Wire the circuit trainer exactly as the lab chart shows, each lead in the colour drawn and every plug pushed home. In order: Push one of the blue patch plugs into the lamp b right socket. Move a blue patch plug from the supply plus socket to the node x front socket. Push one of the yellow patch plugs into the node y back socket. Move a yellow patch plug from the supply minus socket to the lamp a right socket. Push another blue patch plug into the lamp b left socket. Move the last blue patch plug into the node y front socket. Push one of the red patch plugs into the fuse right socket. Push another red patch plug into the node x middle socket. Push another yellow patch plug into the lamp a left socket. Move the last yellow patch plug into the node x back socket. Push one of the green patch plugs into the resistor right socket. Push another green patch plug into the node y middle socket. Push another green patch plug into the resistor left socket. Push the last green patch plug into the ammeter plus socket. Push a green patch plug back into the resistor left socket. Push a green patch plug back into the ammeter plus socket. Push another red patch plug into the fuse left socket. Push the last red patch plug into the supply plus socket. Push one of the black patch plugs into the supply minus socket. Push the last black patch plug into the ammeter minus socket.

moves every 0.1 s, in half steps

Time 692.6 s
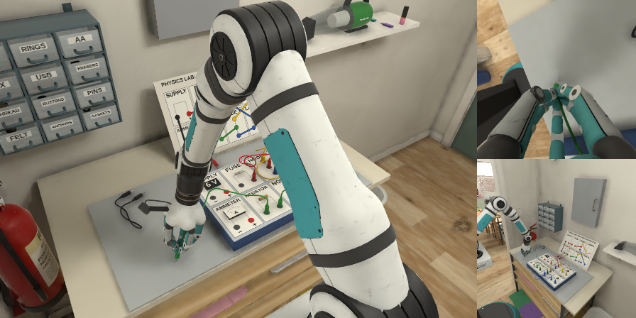C539 R465692393481596478564529571002t500492646i511497648m507508648r496508647l493498646e508546360

hold
Rt500505499i491503495m492497496r501497498l502501498
Rt500509499i487506492m488497494r501498499l502503498
R504494499t500506500i485507491m485496492r501498499l502502498
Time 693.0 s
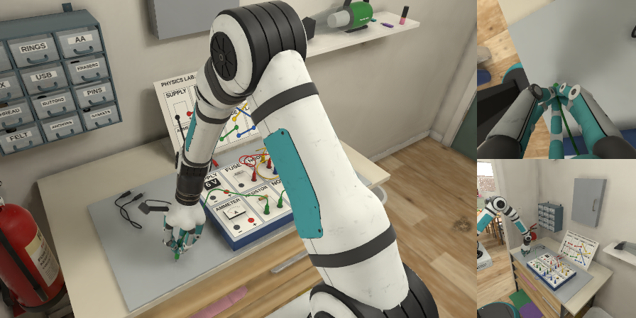C539 R465692393481596478564529571003t500490646i510496648m507507647r495507646l492496647e508546360

R513470501500502500500t500507498i485507490m485492490r503497498l504502498
R524440504499508498500t500508496i484505489m488488490r507494496l508502496
R533416506498516494500t500509494i484504489m494485490r512492493l511504493
R539404506499524490500
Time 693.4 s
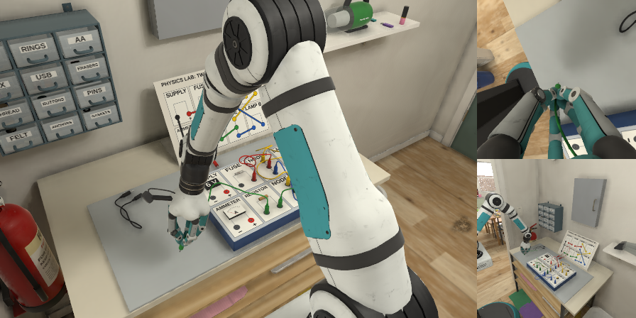C539 R469681394481596479569528567004t500493647i507500645m499511646r491507648l490497647e513539355

R546400510499532488500t500501498i499497500m506492499r508497497l505502497
R553402510499536488500t500502497i498495500m508489498r512496494l508503495
R561406512499538488500t500504496i497494500m507487498r516494492l511505494
R568410512500542485500t500507494i493496497m504485495r516493490l513506492
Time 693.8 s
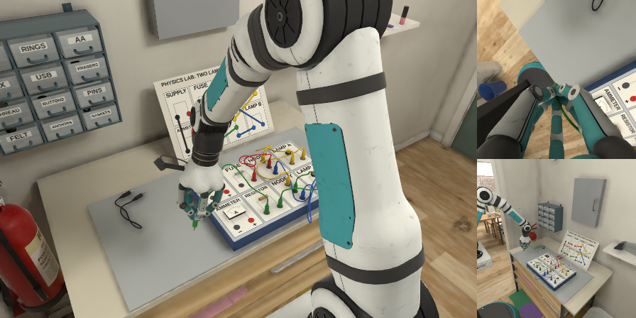C539 R478663396484597483583523550003t500490647i509496647m506507647r495507647l492497646e524528342

R574414513500544485500t500511494i489501495m499485493r513490490l513506491
R577418514500546485500t500514493i486508491m491487490r506488491l512504492
R577418516501548487500
R579420516501548487500t500501500i497508497m487505498r487496503l496495503
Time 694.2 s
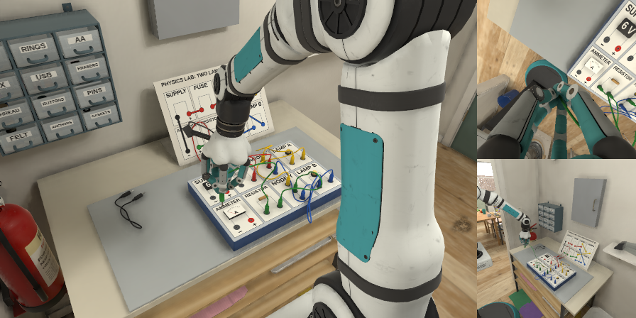C539 R493645399488599488597514520006t500493645i509491648m515500647r506508643l497503643e534522330

R583428521503548487500t500502500m487504497r487496503
R583446529503548487500m487504498r487496503l497495502
R568500542503546489500t500504499i495505497m485501495r489493500l500495501
R547554551504544491500m482497492r495493498
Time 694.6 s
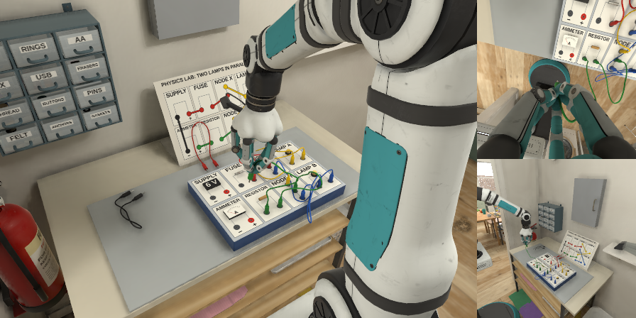C539 R512633406494600494598505481003t500493647i512494649m507509648r492508648l491499646e539521324

R522590550504542491500t500503498m481494490r501493497l503499499
R505602542506540492500t500501499m485491490r508496496
R492606531506536492500t500500499m492487491r516496493l507504496
R487604520505530495500m499482491r520494491l509505494
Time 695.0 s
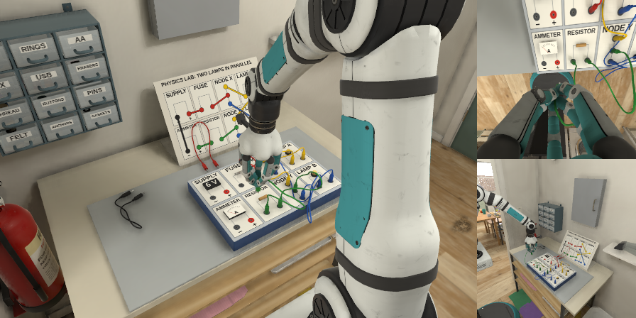C539 R514653415498600497588500453004t500494646i512495649m498511645r489505647l491495647e535526340

R487594512505522496500t500500498m501481491r520494490l511508492
R491582507506516498500t500502498m501481491r520494489l512509491
R497564503t500505496m501481491r519494489l506505496
R500548500
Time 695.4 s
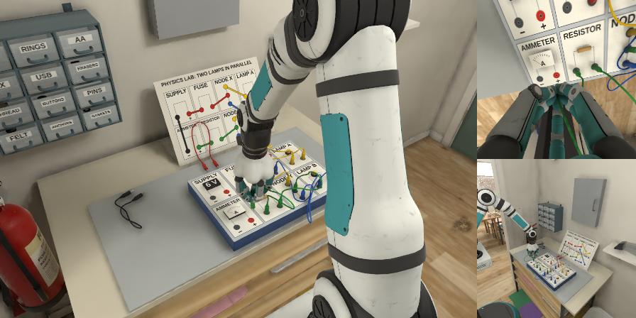C539 R512671417500600500582500442002t500489647i512494649m509503646r500505644l494498645e531532352

R500526500t500509497i490506494m494502499r496499501l500501500
R501508498500500500500t500513495m491505499l499499501
Rt500517493m492504499
Rt500518491m490501497r493497501l502498500
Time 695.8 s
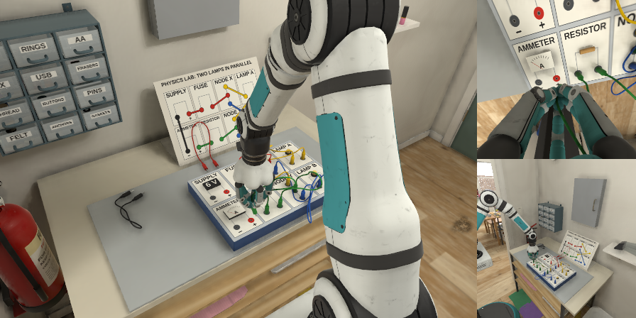C539 R512674417500600500582500442002t500493647i509497647m508507647r498509646l492500646e530534354

Rt500513493m493498498r496496500l503498499
Rt500504497m495497498r497493499l503498499
Rt500501498m497496498
Rt500501498m496494496r500494498
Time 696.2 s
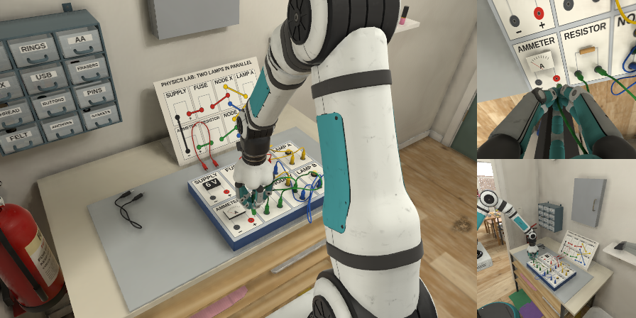C539 R512674417500600500582500443003t500492647i509499647m506509648r496509647l489499648e530534354

Rt500502498m497496497r500496498
hold
Rt500503498
Rr502497498l505500498
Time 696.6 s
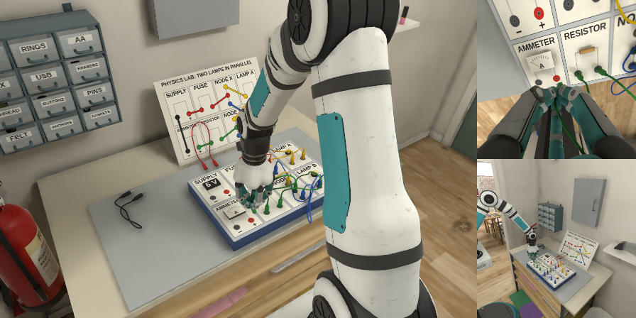C539 R512674417500600500582500443004t500491647i507498646m506509647r493508647l490497647e530534354

Rl504501498
hold
hold
hold
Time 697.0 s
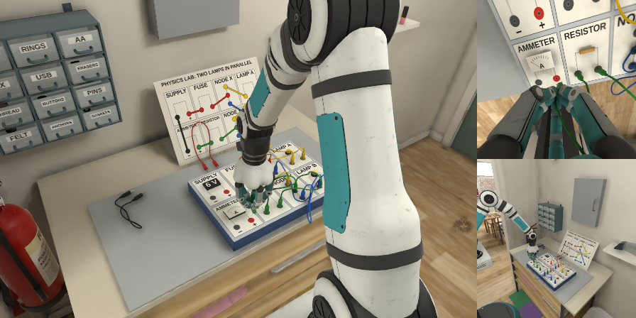C539 R512674417500600500582500443005t500490647i508498646m506510648r493508647l491497647e530534354

Rr503497498
hold
hold
hold
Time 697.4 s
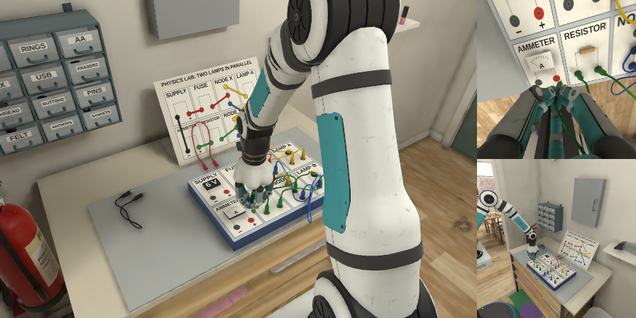C539 R512674417500600500582500443006t500490648i508498646m506510648r493508647l490498647e530534354

hold
hold
hold
hold
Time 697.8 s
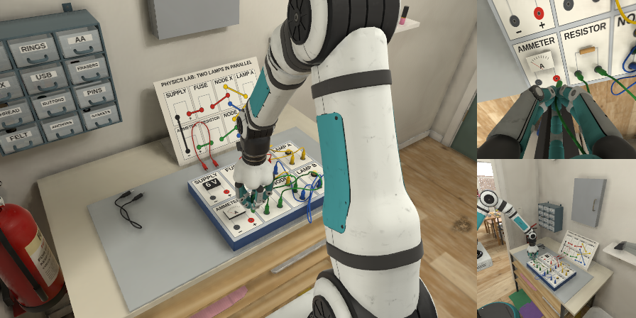C539 R512674417500600500582500443006t500490648i508498646m506510648r494509648l490497648e530534354

hold
hold
R496504495
R493510491
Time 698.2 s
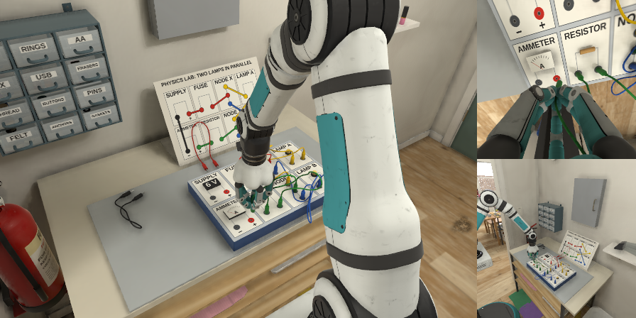C539 R512675417500600500582500443006t500490648i508498646m506510648r494509648l490497648e530534354

R493516489
R495516489
R497512490
R500504494
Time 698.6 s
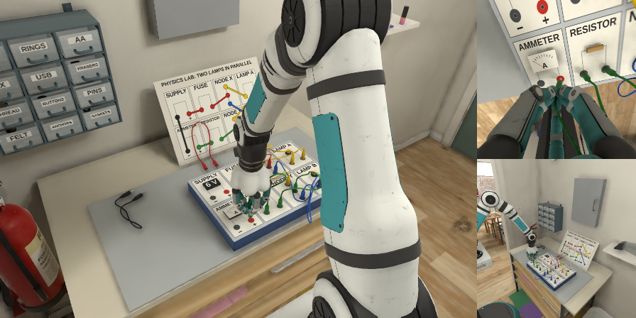C539 R510678416500600500582500442006t500490648i508498646m506510648r494509648l490497648e528535356

hold
hold
hold
hold
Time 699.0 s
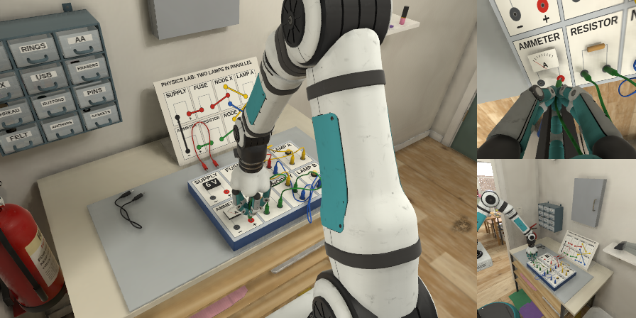C539 R510678415500600500582500443006t500490648i508498646m506510648r494509648l490497648e528535356

R503502497
R505504496
R505504496
R503502497
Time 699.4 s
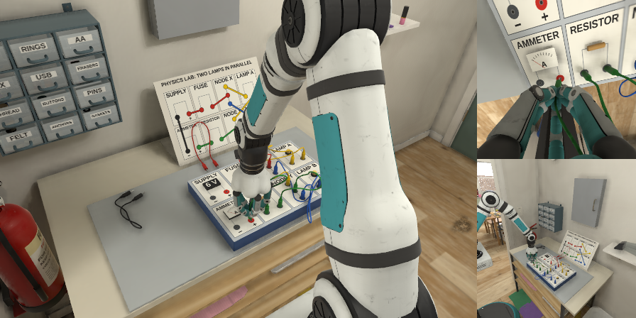C539 R511679415500600500582500443006t500490648i508498646m506510648r493508647l490498648e528535356

R503504497
R503504497
R503504497
R502504499t500505498l506501497
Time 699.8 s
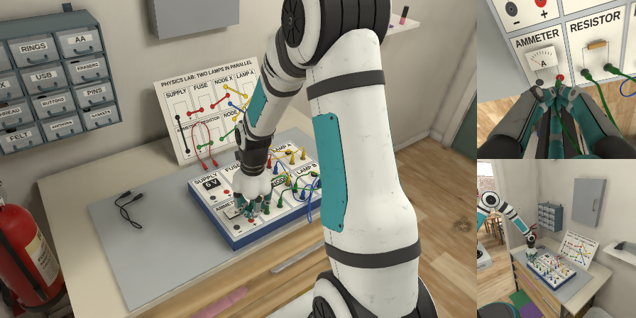C539 R511680414500600500582500443004t500491647i507498646m506510648r493508647l490498647e528535356

R502504499t500507496l509501495
R502506499t500507496r505496497l513501493
R504506505t500507496r508493495l515500491
R506506513t500503498m498494497r510490492l517500490
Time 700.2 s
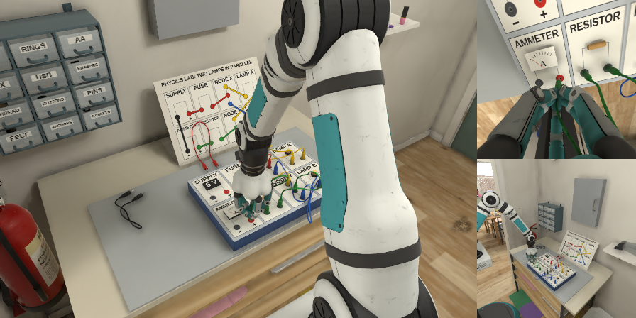C539 R511680414500600500582500443003t500493646i507499645m505509647r494509647l491499646e528536357

R507506517t500503498m496491495r510489491l518499489
R507508517
R505510509
hold
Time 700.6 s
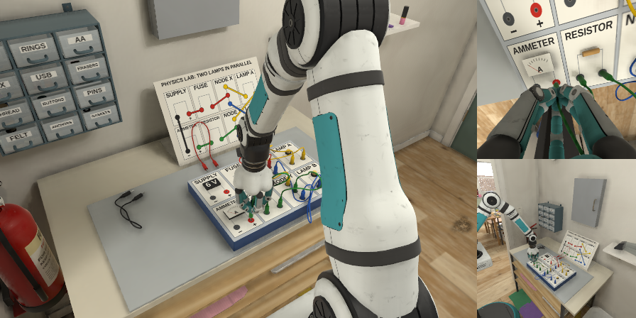C539 R512680418500600500582500443002t500492646i509498646m506508647r495507646l493497646e529536358

Rt500503499m495495497r502495498l502502499
Rt500503499m493493495r503493498l503502499
Rt500503499m491490494r504491497l504503499
R501504498t500504498m490489492r506490495l506503497
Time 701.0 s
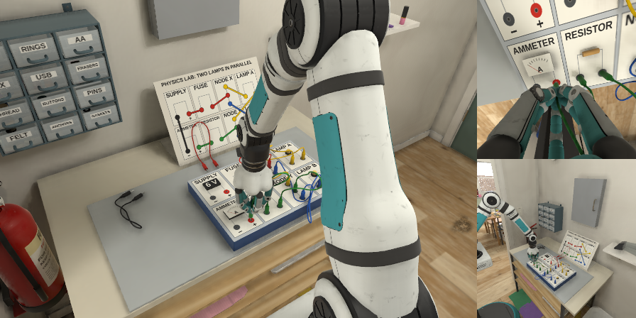C539 R512680418500600500582500443002t500491647i508497646m505507647r494507647l492497647e529536358

R501498498t500507496m490488491r508489493l509504496
R504498499t500510494m490488490r509489491l511505493
R504498499
R504498499
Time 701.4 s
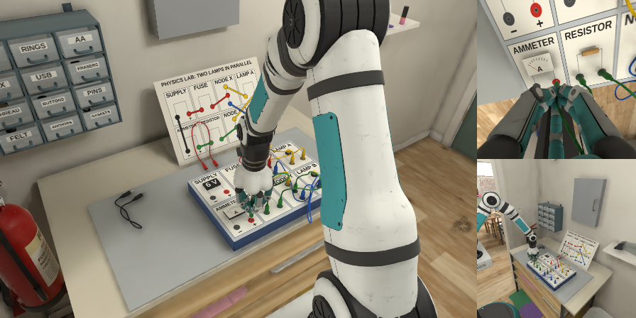C539 R512679418500600500582500443001t500491647i509497647m505506647r495506647l492497647e529536357

hold
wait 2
R501496496
R500496492
R500496492
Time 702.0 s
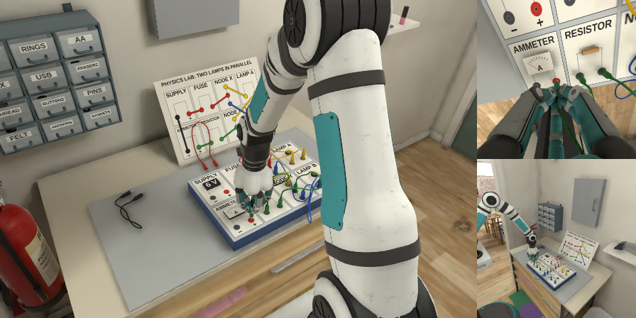C539 R512679417500600500582500443001t500491647i509497647m505506647r495506647l492497647e529536357

hold
hold
hold
R501502498
R503504497
